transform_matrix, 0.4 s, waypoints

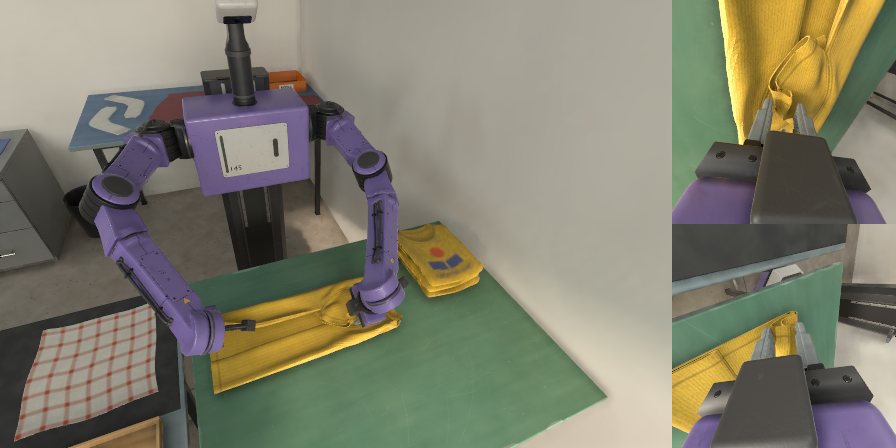R 495 -205 37, -61 0 -79, -79 -1 61, 32. L 578 149 43, -42 0 -91, -91 -1 42, 32. Base. Camera 1051 -118 789, -71 29 -64, 36 93 4
right matrix: 0.007 -0.793 -0.609 0.495 -1.000 -0.006 -0.003 -0.205 -0.002 0.609 -0.793 0.037; gripper: 0.032
left matrix: 0.008 -0.909 -0.418 0.578 -1.000 -0.007 -0.003 0.149 0.000 0.418 -0.909 0.043; gripper: 0.032
base: 0.000 0.000 0.000

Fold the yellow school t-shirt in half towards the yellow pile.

right matrix: 0.006 -0.807 -0.590 0.497 -1.000 -0.005 -0.004 -0.204 0.000 0.590 -0.807 0.038
left matrix: 0.008 -0.911 -0.413 0.579 -1.000 -0.007 -0.003 0.149 0.000 0.413 -0.911 0.044
